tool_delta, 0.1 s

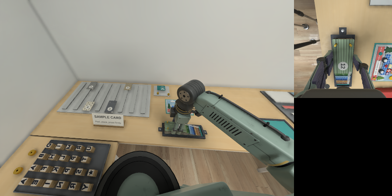R 150 478 249, 0 100 0, 8 0 100, 55. Base. Head -11 47. Camera 1335, 0 73 69, 100 0 0

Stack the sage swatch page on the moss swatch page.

R500500503500500499510 B500500500 E500500
